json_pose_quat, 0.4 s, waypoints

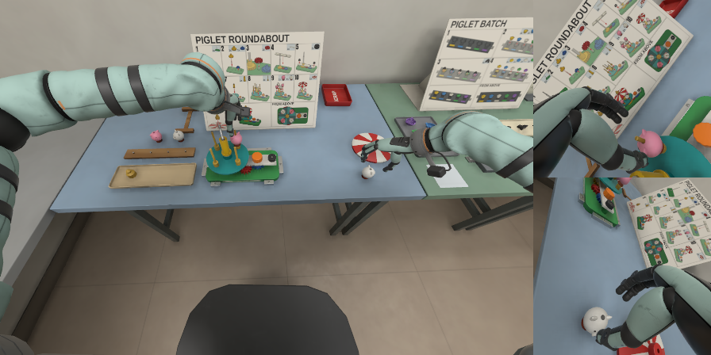R 512 -310 74, 3 -2 -100, 61 79 1, 50, tips 12 8 104, 20 70 105, 6 71 105. L 580 98 155, 0 0 -100, -99 13 0, 50, tips 12 -8 105, 20 -70 105, 6 -71 105. Base. Head 1 46. Camera 170 0 518, 54 1 -84, 2 -100 0
{"right": {"position": [0.512, -0.310, 0.074], "rotation": [0.019, 0.325, 0.945, -0.002], "gripper": 0.050, "thumb": [0.012, 0.008, 0.104], "index": [0.020, 0.070, 0.105], "middle": [0.006, 0.071, 0.105]}, "left": {"position": [0.580, 0.098, 0.155], "rotation": [0.003, -0.660, 0.751, 0.000], "gripper": 0.050, "thumb": [0.012, -0.008, 0.105], "index": [0.020, -0.070, 0.105], "middle": [0.006, -0.071, 0.105]}, "base": [0.000, 0.000, 0.000], "head": [0.017, 0.803]}

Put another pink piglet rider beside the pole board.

{"right": {"position": [0.512, -0.310, 0.073], "thumb": [0.013, 0.009, 0.104], "index": [0.020, 0.071, 0.105]}, "left": {"position": [0.577, 0.097, 0.150], "rotation": [0.000, -0.660, 0.752, 0.001], "gripper": 0.051}}
